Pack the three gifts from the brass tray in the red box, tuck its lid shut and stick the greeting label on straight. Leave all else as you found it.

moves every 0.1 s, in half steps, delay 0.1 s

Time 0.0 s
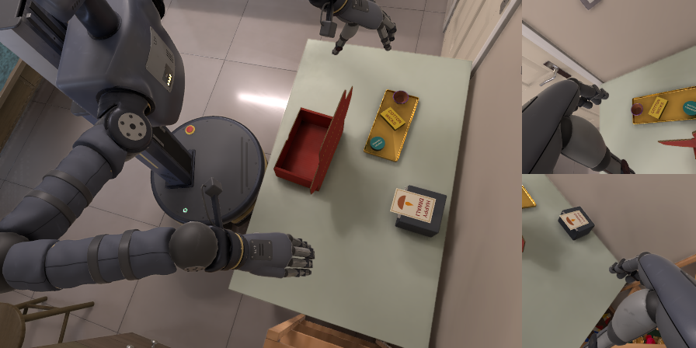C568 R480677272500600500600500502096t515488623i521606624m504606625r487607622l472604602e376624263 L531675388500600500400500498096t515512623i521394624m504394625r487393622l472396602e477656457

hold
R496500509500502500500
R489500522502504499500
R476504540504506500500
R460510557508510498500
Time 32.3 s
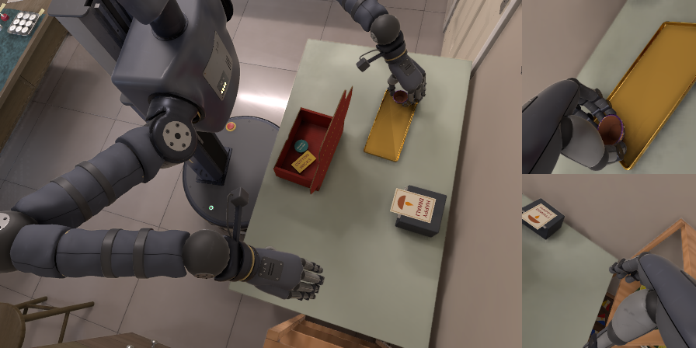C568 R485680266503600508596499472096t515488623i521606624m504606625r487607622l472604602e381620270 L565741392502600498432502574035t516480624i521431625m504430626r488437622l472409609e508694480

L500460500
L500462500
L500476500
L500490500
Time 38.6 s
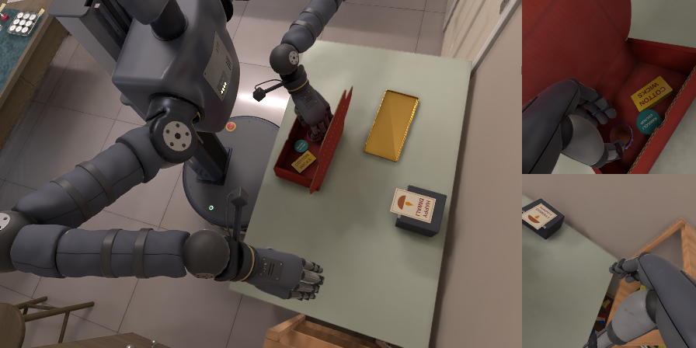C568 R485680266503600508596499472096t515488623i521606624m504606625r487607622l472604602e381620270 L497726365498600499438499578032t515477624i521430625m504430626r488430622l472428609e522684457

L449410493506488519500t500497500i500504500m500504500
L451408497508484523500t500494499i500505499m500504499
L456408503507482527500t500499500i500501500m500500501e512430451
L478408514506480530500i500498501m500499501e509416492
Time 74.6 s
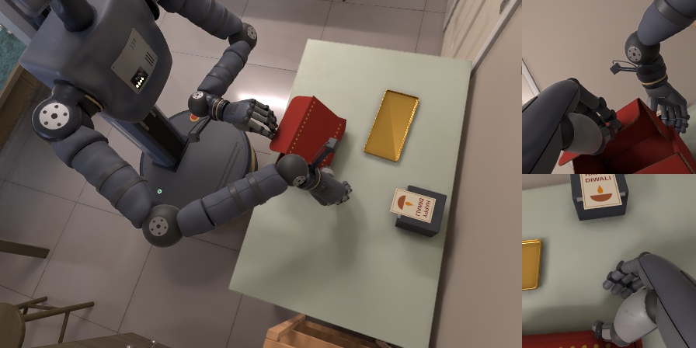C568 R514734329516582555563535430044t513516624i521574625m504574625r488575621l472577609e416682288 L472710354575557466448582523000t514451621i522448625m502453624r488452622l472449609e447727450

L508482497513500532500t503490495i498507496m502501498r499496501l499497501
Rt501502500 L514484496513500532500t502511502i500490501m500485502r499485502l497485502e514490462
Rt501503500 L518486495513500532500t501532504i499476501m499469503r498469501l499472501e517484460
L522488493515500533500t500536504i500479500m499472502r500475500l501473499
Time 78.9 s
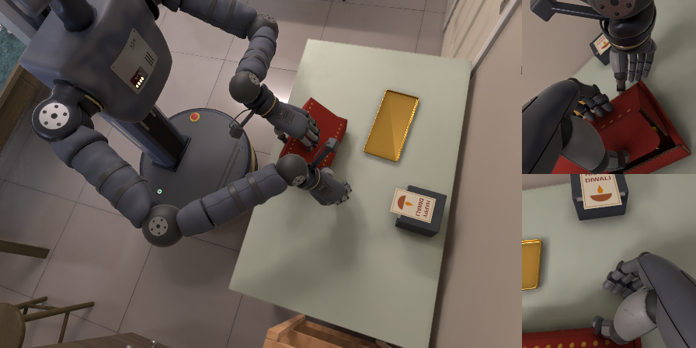C568 R514734329516582555563535430039t515520624i521574625m504574625r488575621l472577609e416682288 L489716349510599495410511542058t515490625i521418625m504417626r488418621l472416609e468705435

L500514500497500495500t501491500i501501500
L501524502494500487500t500494500i501500500m500502500r500502500l500502500
L498532504494500487500t500498500i500499500m500501500r500501500l500501500
L493532504496500493500t500501500i499500500m500499500r500499500l500499500
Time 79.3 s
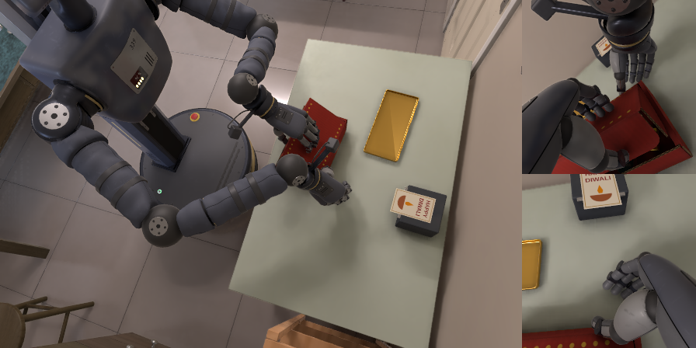C568 R514734329516582555563535430039t515520624i521574625m504574625r488575621l472577609e416682288 L489718349515599493411516542057t515489625i521419626m504418625r488418621l472416609e467706437

Rt498497500 L490528507502500506500t500501500i499498500m500498500r500497500l500497500
L488524508511500521500t500499500i500498500m500498501r500497500l500497500
L492524505516500532500t500501500i500498500m500499501r500497500l500498500
L495520503516500535500t500501500e509482480
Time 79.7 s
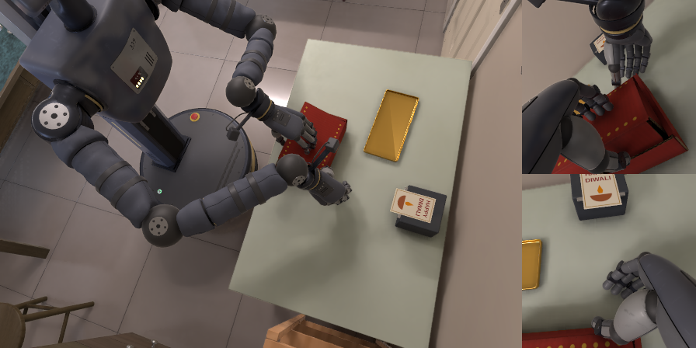C568 R514734329516582555562535430040t515519624i521574625m504574625r488575621l472577609e416682288 L487723350509599496410510542062t515492625i521416626m504414625r488416621l472414609e465708437

L497518502514500529500r500499500e515476486
L498518501511500524500e512478490
Rt499499500 L500516500507500515500t500499500e507488493
Lm500502500
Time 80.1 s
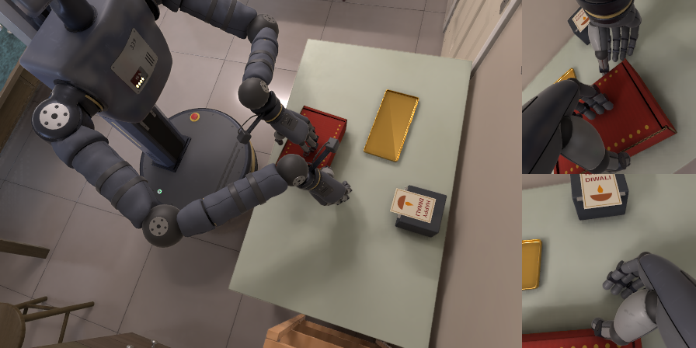C568 R514734329516582555563535430041t515518624i521574625m504574625r488575621l472577609e416682288 L486725350492600503410492542064t515493625i521415626m504413625r488415621l472413609e468704435

Rt499499500 L496516500503500505500m500503501
Rt499499500
hold
R505494492 L498508504503502505500
R511486484497498499500t500501500i500498500m500499500r500499500l500499500 L499498506503504505500i500501500m500503500r500502500l501503500e507490507
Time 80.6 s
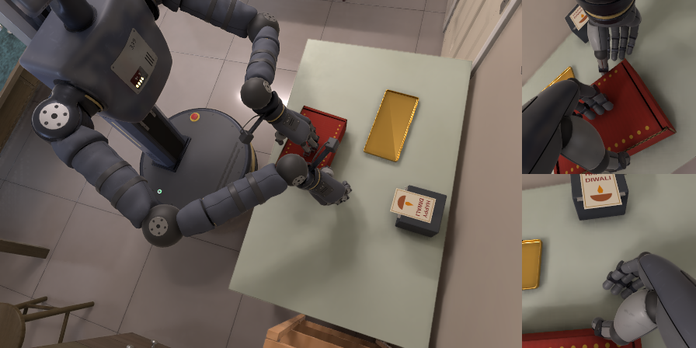C568 R514734329516582555563535430041t514518624i521574625m504574625r488575621l472577609e416682288 L486725350491600504410490542063t515492625i521415626m504413625r488415621l472413609e468704435

R523480476488496493500t501505500i500495500m500495500r500495500l500496500 L506488513500512504500t500492500i500509500m500511500r500510500l501511500e513482520
R535478473480494487500 L517476522497520502500t500490500i500510500m500512500r500512500l500513500e516482535
R540484474474492481500t501501500i500499500m499500500l500497500 L523472528496526500500t500490500i500511500m500513500r500512500l500511500
R540496481471492481500t501511498i500494499m500498499 L524480530496528500500t500490500m500506500r500505500
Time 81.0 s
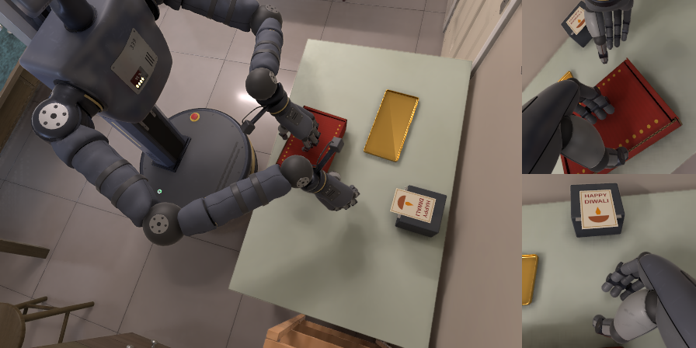C568 R521730322521587545568520429033t515522624i521570625m504570625r488571621l472573609e418679289 L489721355490599504417489554043t515483625i521425626m504426626r488427621l472427609e471700441

R537504483471492481500t500501500i500499500m499500500 L525486531496530500500t500491499i500507499m500505499r500505500l500503500
R535506484471492481500t500509498i500495499m500497499 L525492531496530500500t500493498i500507499m500504499
R535506484471490481500t500497501i500503501m500500501 L527494530496530500500t500499500i500502500m500501500r500501500
R534504483471490481500t500497501 L527494530497530499500t500494499i500503500m500501500r500501500
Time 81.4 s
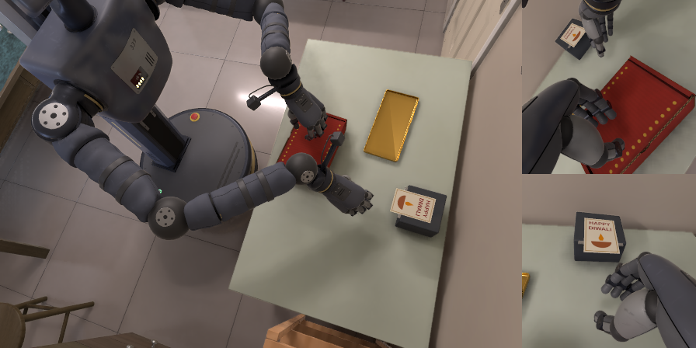C568 R528731319529591529573498432024t515529623i521566625m504569625r488571621l472572609e420680292 L494719360491600503429491570027t515474624i521433625m504432625r488431621l472429609e472699449

R531498478471492481500 L528494529497530499500t500502500i500499500
R527492475471492481500i500501500 L527496528496530500500t500501500
R524488470471492481500 L527496528494528499500t500502501
R519486471470492484500 L528496529494528499500
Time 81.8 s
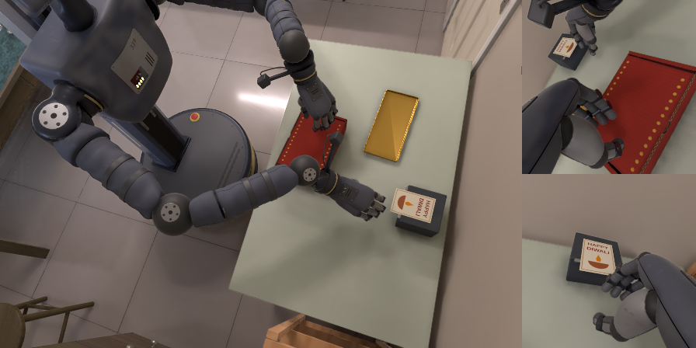C568 R536729312542590509576470442030t515524625i521569626m504570626r488571621l472572609e422681294 L501718367492600503448494585028t515475624i521432625m504432625r488432621l472429609e473697459

R515488479470492484500 L532494527496530500500
R510490489469492482500e496504498 L534492526496530500500
R506498501469492482500 L541490526497530499500
R505500511469492482500 L545488526497530499500
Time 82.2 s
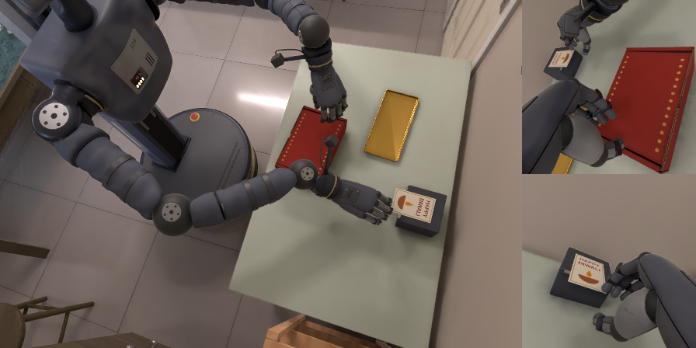C568 R539727308553584491574449456030t515524625i521570626m504570626r488571621l472572609e421682294 L508716373492600501469496595028t515475625i521432625m504432625r488432621l472429609e473695463

R504508521472494482500 L545486528494528499500
R506512524472494482500 L541488533494528499500
R512512523476494485500 L531492533497522499500
R517510515481496489500 L521494525497516499500
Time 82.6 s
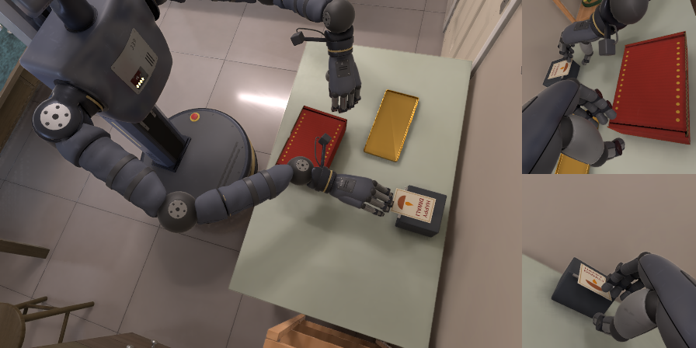C568 R541729312563575479569434470030t515524625i521570626m504570626r488571621l472572609e422687297 L516714379493600499487500599028t515475625i521432625m504432625r488432621l472429609e474692463

R514506507 L509498513500508500500
R506502501496498498500 L503500505
hold
hold
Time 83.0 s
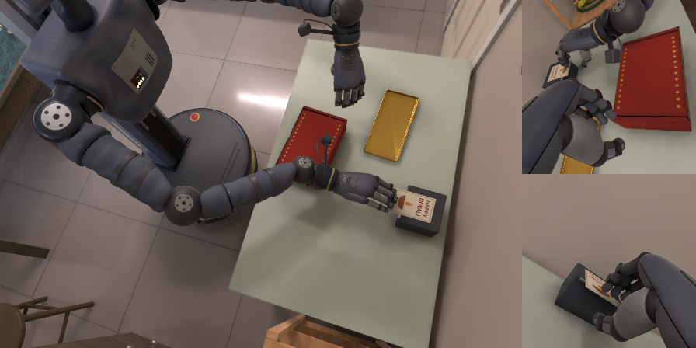C568 R543729313566571475567429476030t515524625i521570626m504570626r488571621l472572609e423689301 L518714381493600499492500600028t515475625i521432625m504432625r488432621l472429609e475691463

R509500496
R521500491502502499500
R527498490
R528498491
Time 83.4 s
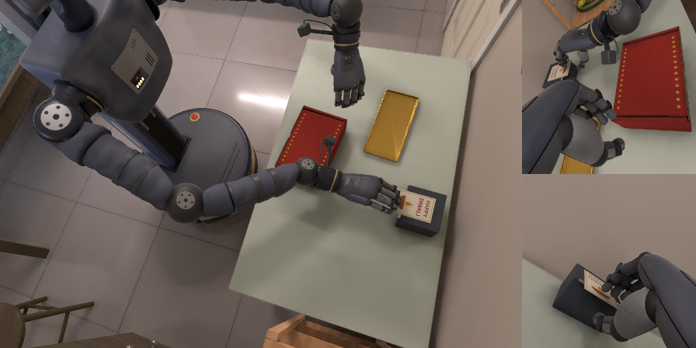C568 R546729312566571475566429475030t515524625i521570626m504570626r488571621l472572609e425690303 L518714381493600499492500600028t515475625i521432625m504432625r488432621l472429609e475691463

R527498490
R522498493
R511498495
R503500498
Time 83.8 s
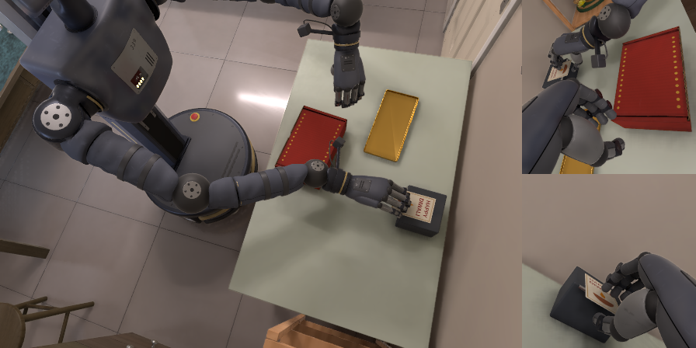C568 R551729310566571476566429475030t515524625i521570626m504570626r488571621l472572609e428689309 L518714381493600499492500600028t515475625i521432625m504432625r488432621l472429609e475691463

hold
Rt500505500i500495500m500495500r500496500l500496500
Ri500494500m500494500l500495500
Rt500505500i500494500m500494500r500495500l500495500
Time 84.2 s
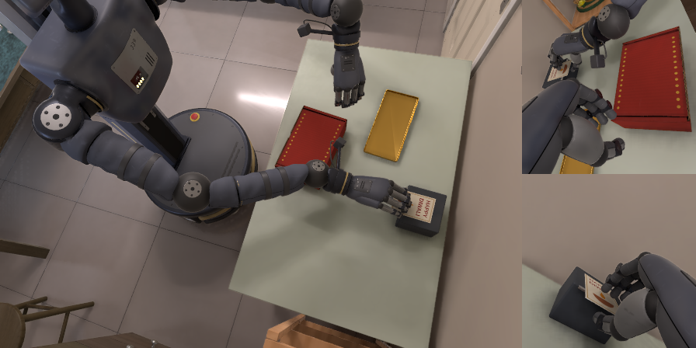C568 R551729310566571475566429475026t515527625i521567626m504567626r488568621l472570609e428689309 L518714381493600499492500600028t515475625i521432625m504432625r488432621l472429609e475691463

Rt500505500i500494500m500494500r500495500l500494500
Rt500504500i500494500m500494500r500495500l500494500
Rt500505500i500494500m500494500r500495500l500494500
Rt500505500i500493500m500494500r500495500l501494500
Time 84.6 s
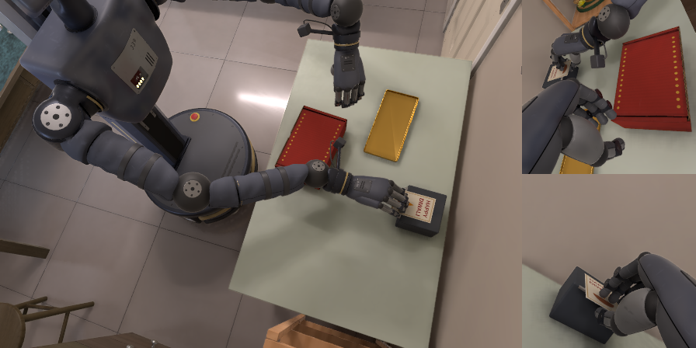C568 R551729310566571475566429475012t515532625i521559626m504559626r488562621l472563609e428689309 L518714381493600499492500600028t515475625i521432625m504432625r488432621l472429609e475691463

Rt500505500i500493500m500494500r500495500l501494500
Rt500501499i500497499m500498499r500494500l500493500
Rt501508497i499495497m500496497r500492500l500494500
Rt501516494i499491496m501495497
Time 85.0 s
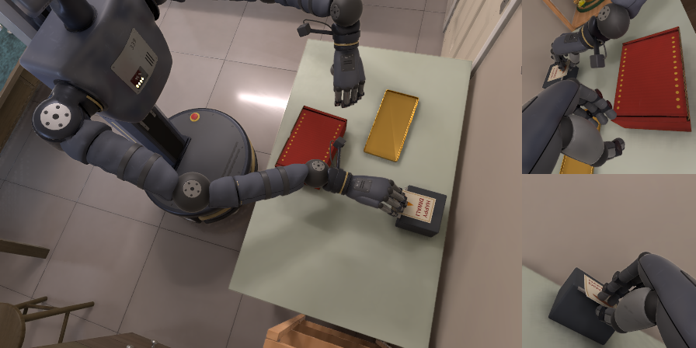C568 R551729310566571475566429475005t516536624i521555626m504557626r488554622l472554610e428689309 L518714381493600499492500600028t515475625i521432625m504432625r488432621l472429609e475691463

Rt502520492i499488495m501493496
R499502498t502516494i499488495r500496498e502492499
R497492499t501513495i499487495m500493497r501494497l500499500
R494478502500500500500r501494497
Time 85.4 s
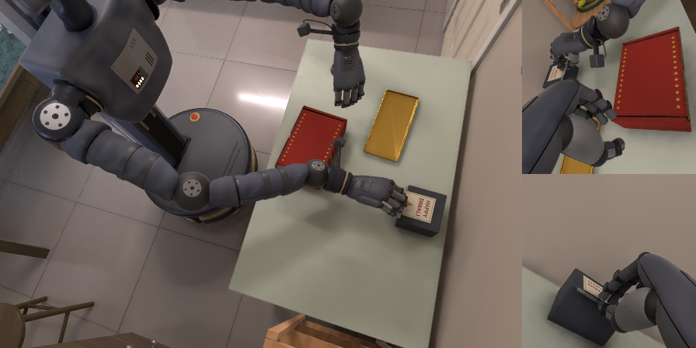C568 R551728310567570475566429475000t516542622i521554625m505555625r487553622l472552610e429689309 L518714381493600499492500600028t515475625i521432625m504432625r488432621l472429609e475691463

R484460505497500492500t501513495
R478446507495500484500t501513495i499488495r500497499
R477434508492500477500m500495498r500501501l500499500
R476430511490500470500e482492469
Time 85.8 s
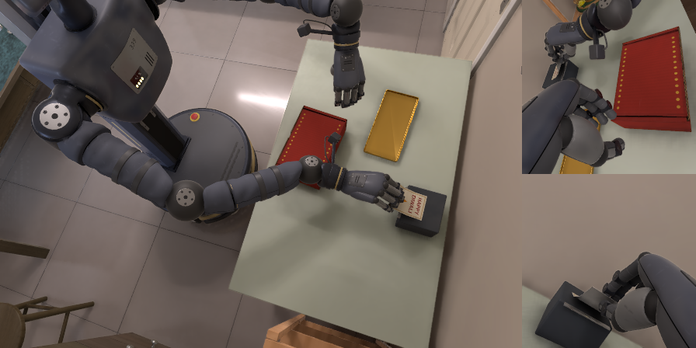C568 R548719311572564473560423477000t515543622i521553625m504553624r488548620l472551610e426687303 L518714381493600499492500600028t515475625i521432625m504432625r488432621l472429609e475691463

R479444509491500475500
R486462504494500483500
R494482502
hold
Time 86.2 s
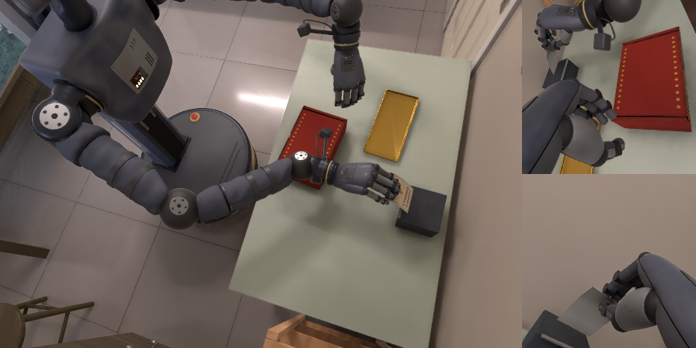C568 R545708313581550470547414482000t515543622i521552625m504553625r488549621l472550610e423686298 L518714381493600499492500600028t515475625i521432625m504432625r488432621l472429609e475691463

hold
R488496510
R469492522
R445492540500502500500
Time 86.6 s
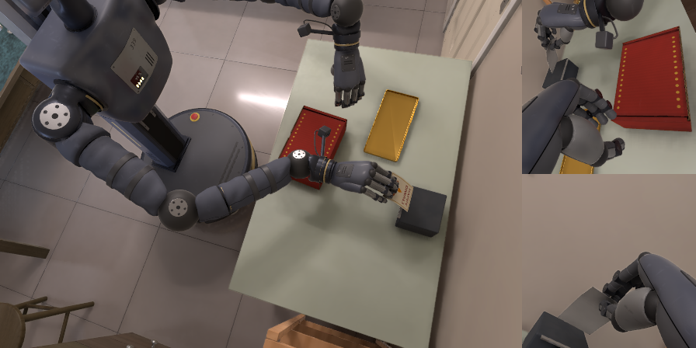C568 R543707314581550470547414482000t515543622i521552625m504553625r488549621l472550610e423686297 L518714381493600499492500600028t515475625i521432625m504432625r488432621l472429609e475691463

R427492557498506501500e481506479
R419496569497506499500e487508487
R419500574497506499500e492514498
R419504577498506501500e495520508
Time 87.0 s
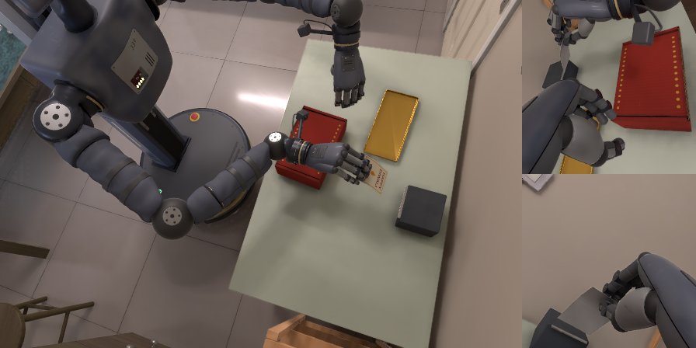C568 R527706326580550467546413481000t515543622i521552625m504553625r488549621l472550610e419687293 L518714381493600499492500600028t515475625i521432625m504432625r488432621l472429609e475691463

R420500578498506501500e503520515
R420500578498506501500e507524522
R421500580498504501500e510526530
R421504577498504501500e511528536
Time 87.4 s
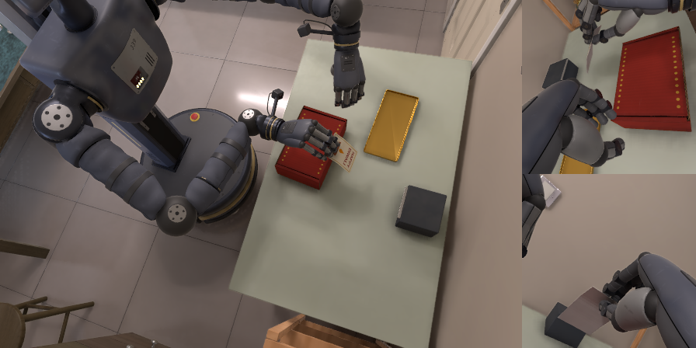C568 R510706343578550463546413480000t515543622i521552625m504553625r488549621l472550610e419692296 L518714381493600499492500600028t515475625i521432625m504432625r488432621l472429609e475691463

R428508573497504499500e512530540
R447514554e510526537
R467518533498502501500e506518524
R485512514t501512496i499487495r500499500
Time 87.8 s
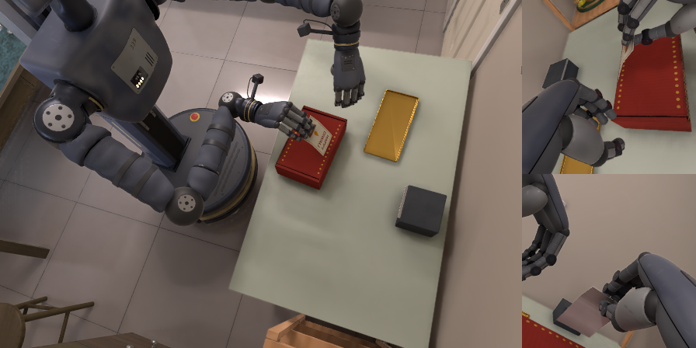C568 R496708356577549460545413481000t515543622i521552625m504553625r488549621l472550610e421698304 L518714381493600499492500600028t515475625i521432625m504432625r488432621l472429609e475691463

R496504505
hold
hold
R508508497503500501500 L493502485
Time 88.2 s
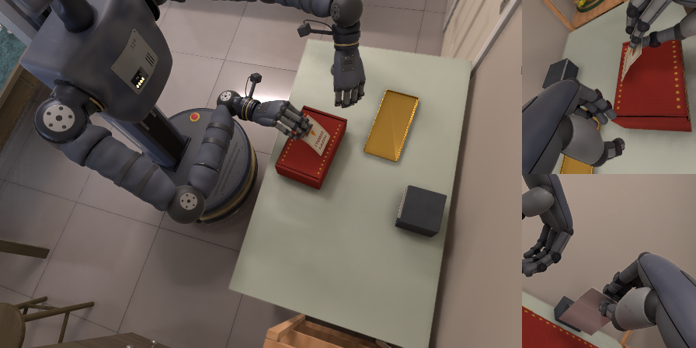C568 R495709357577549460546413481000t515542623i520552625m504553625r488548621l472550610e421699304 L518714381493600499492500600028t515475625i521432625m504432625r488432621l472429609e475691463

R511516495 L483506466
R502526499503500501500 L470512439500502500500
R489532505t501513495i500486494m501494498l500499500 L458514417
R479534509 L452516407
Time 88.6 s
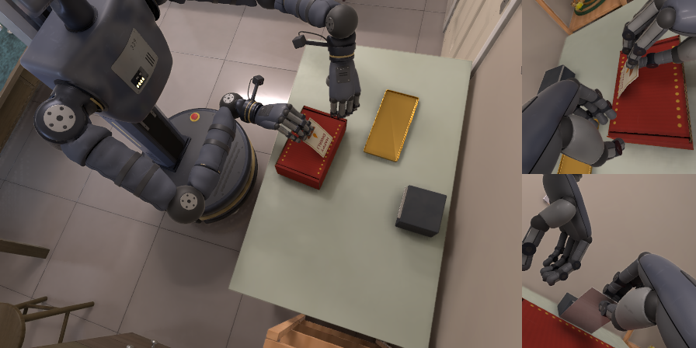C568 R495714357577551461546414479000t515542623i520552625m504553625r488548621l472550610e420701305 L512716369493600500492500600028t515475625i521432625m504432625r488432621l472429609e475693456

R478534510 L453516409e499506443
R480530510e487524509 L462520427e498504453
R485526507e481530508 L475522450
R493516504e484524505 L485530474
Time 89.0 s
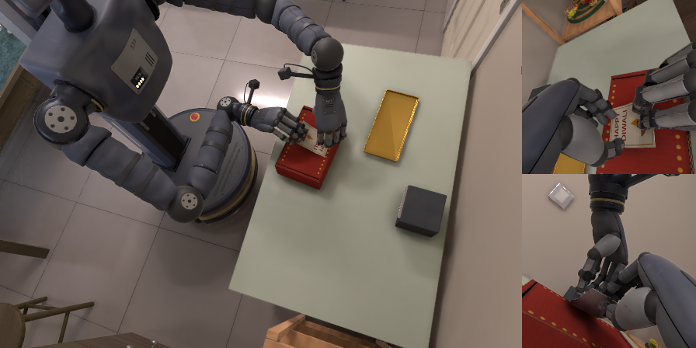C568 R492720359577551461546414479000t515542623i521551625m505553626r488548621l472549610e418705307 L505720354493600500492500600028t515475625i521432625m504432625r488432621l472429609e475694447

L495532489
L499532498
Rt501510496i499491496m500495497 L500528500
Rt500504499i500497499m500498499 L498518501
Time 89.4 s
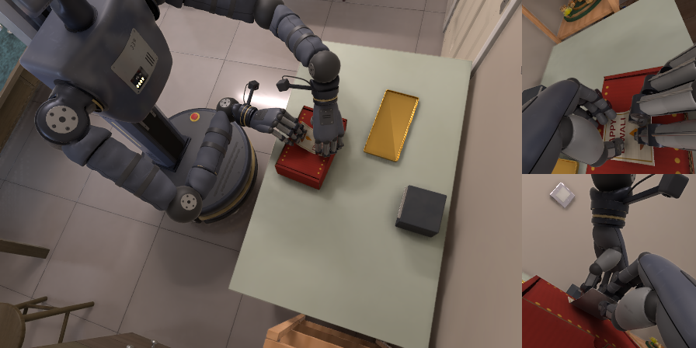C568 R491721359577551461546414479000t515542623i521551625m505553626r488548621l472549610e416708307 L504725352493600499492500600027t514474624i521432625m504432625r488432621l472429609e474697445

Rt500499500i500501500m500501500r500501500l500501500 Lm500499501
R500500500t500498500i500502500m500502500r500503500l500503500 L499514503t502502500
Rt500497500i500503500m500504500r500504500l500504500 Lt503502500
Rt500496500i500504500m500505500r500505500l500505500 Lm500498501
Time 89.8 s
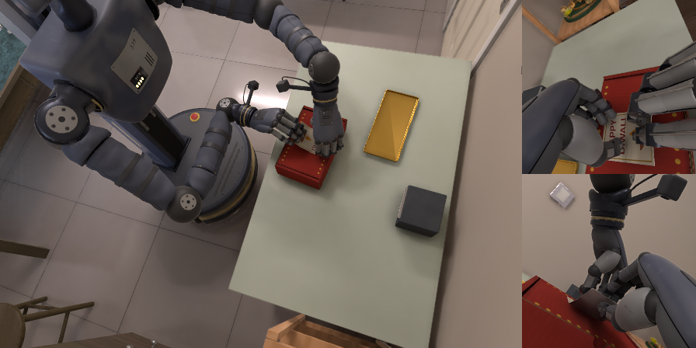C568 R491721359577550461546414479000t515540623i522553625m504554625r488550621l472551610e416708307 L504726352493600499492501600026t513473624i521432625m504433624r488432621l472429609e473697445

Rt500492500i500507500m500506500r500509500l500509500 Lt503502501m500497502
Rt500491501r500509501
Rt500492501i499504500l500506500 Lt503502501
Rt500495501r499503501l500505500 Lt504503501m499496502
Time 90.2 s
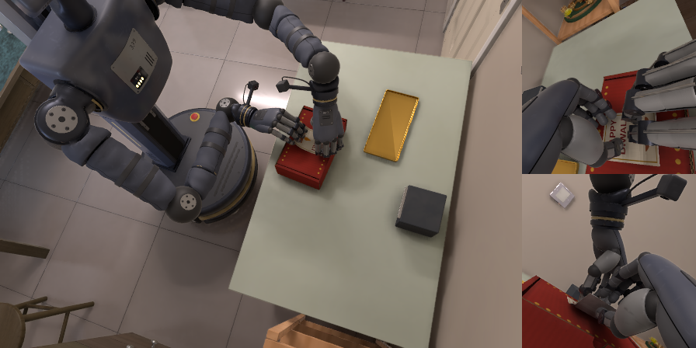C568 R491721359577550461546414479015t515531624i522560625m504561625r488560621l472560610e416708307 L504726352494600499492501600026t514474624i521432625m504433624r488432621l472429609e473697445

Lm499496503
Lm499495503
hold
Rt500501500
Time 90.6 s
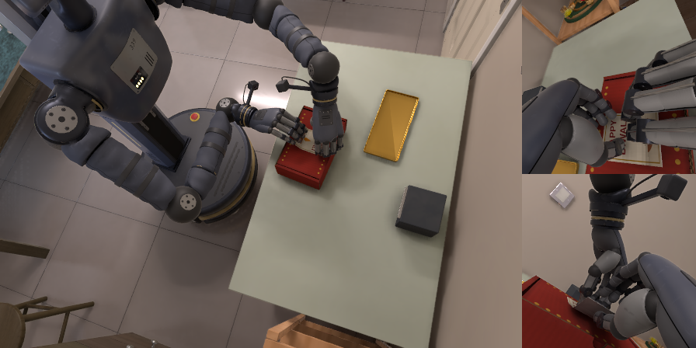C568 R491721359577550461546414479019t515527625i521561625m504561625r487562622l472564610e416708307 L504726352494600499492501600027t515475625i521432625m504434625r488432621l472429609e473697445

Rt500502500
R500500500t500503499 Lm500494502
R497500502t500503499 Lm500494503
R493500504t500504499 Lm500493503
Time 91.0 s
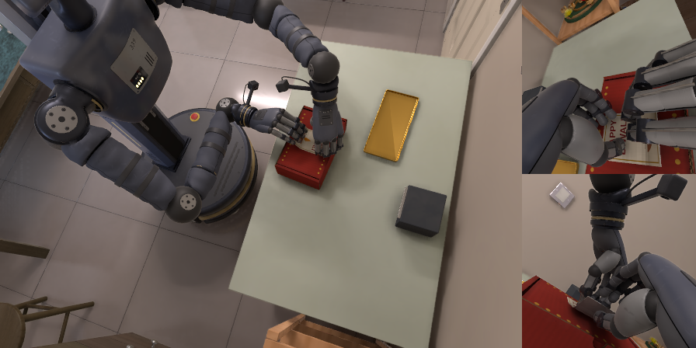C568 R491721359577550461546414479018t515528625i521561625m504561625r487562622l472564610e416708307 L504726352494600499492501600027t516474625i521432625m504433625r488432621l472429609e473697445

R492500505
R488500508e491514504
R482498509t500504500e484522505
R477498512t500504499e483522506 Lt501502500m499492502
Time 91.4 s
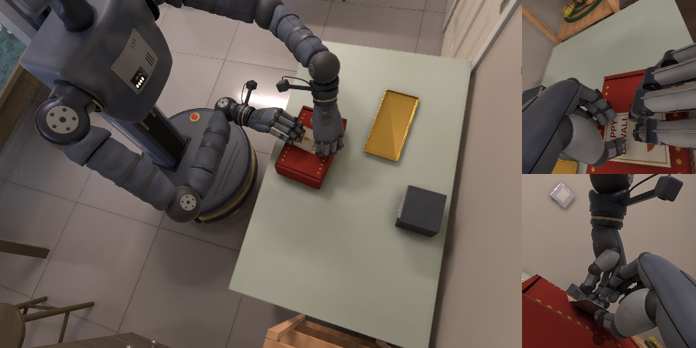C568 R489721360577550461546414479017t515529625i521561625m504561625r487562622l472564610e414711308 L504726352493600499492501600028t517475625i521432625m504433625r488432621l472429609e473697445

R473498513e479526509 Lt499501500m499492503
R472498516e476530511 Lm499491503
R482500509e483522506 Lt497500500
Lm499491503
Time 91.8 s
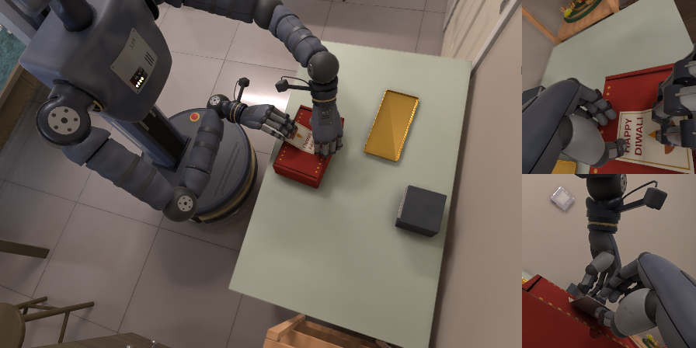C568 R483721363577551461546414479014t515532624i521561625m504561625r487562622l472564610e410715309 L503726352493600499492501600029t517476625i521432625m504433625r488432621l472429609e473697445

R502502499t500500501 Lt497499499
hold
Lt498499500m499490504
Lt500499500
R503502498 L504514502503500501500
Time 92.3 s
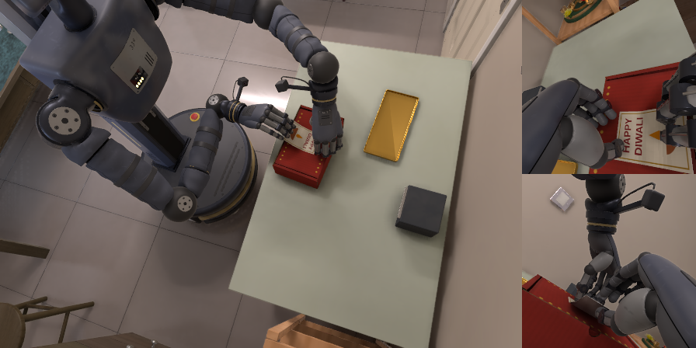C568 R483721363577550461546414479014t515532625i521561625m504561625r487562622l472564610e410716310 L503726352493600498492501600028t514475624i521432625m504433625r488432621l472429609e473698445

R505504497
Lm499489504
hold
hold
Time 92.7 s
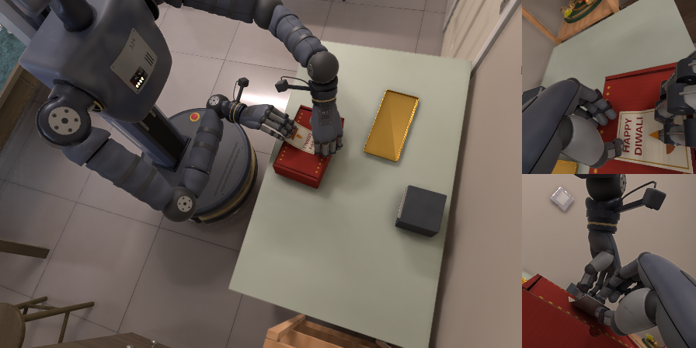C568 R484721363577550461546414479014t515533625i521561625m504561625r487562622l472564610e409716310 L503726352494600498493501600027t515475624i521432625m504433625r488432621l472429609e473697445

R500500500 L501512502
R492490503e489510502 L498504504m500488504
R484480498t500496500i500504500m500504500r500504500l500503500e477520501 L494494506504498502500
R478466476t500488500i500512500m500512500r500510500l501510500e461520485 L480486510501498502500
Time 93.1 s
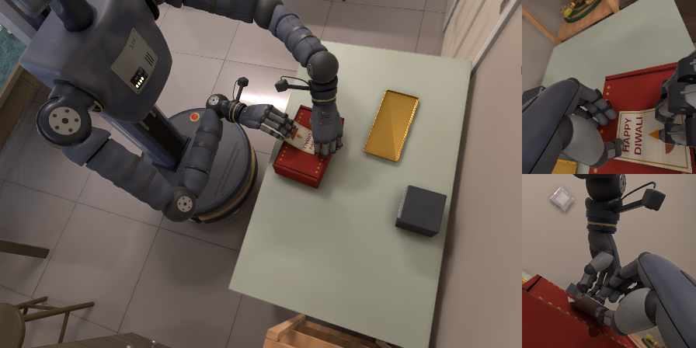C568 R483720363577551461546414479014t515533625i521561625m504561625r487562622l472564610e409717310 L503726352494600499492501600028t515474624i521432625m504431625r488432621l472429609e473697446

R476454451t500480500i500520500m500519500r500517500l500516500e461506461 L467484515501498502500
R474446434t500476500i500524500m500524500r500522500l499523499e466486441 L452488522m500506498
R474442426t500475499i500524500m500521500r500525499l500523496e470470431 L445496526m500510497
R475444425m500516500e469464430 L458508520
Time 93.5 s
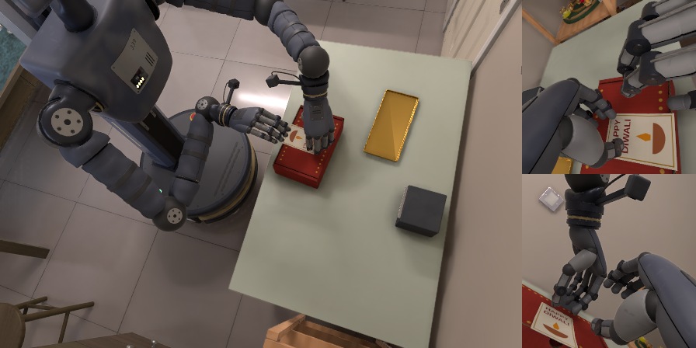C568 R477710352577551461546414479061t515509625i521585626m504585626r487583622l471587610e399716298 L495723356493600499491500600031t515474624i521432625m504425627r488432621l472429609e472699452

R476448430e468464435 L478518510
R482460447r500503500e474472453 L492522503m500502499
R490476466e482480471 L498522501
R495490484
